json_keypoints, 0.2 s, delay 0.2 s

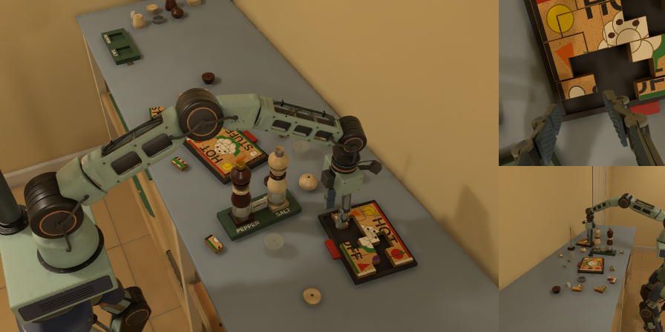R 686 -119 63, 1 1 -100, -10 -99 -1, 56. Base. Camera 97 -806 1135, 30 63 -72, 90 -43 0
{"arm": {"points": [684.8, -120.1, 183.3, 690.0, -81.7, 63.5, 682.3, -157.1, 63.0]}, "base": [0.0, 0.0, 0.000]}

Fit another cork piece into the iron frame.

{"arm": {"points": [591.1, -120.3, 205.7, 595.2, -73.6, 86.8, 594.5, -161.2, 84.7]}, "base": [0.0, 0.1, 0.000]}
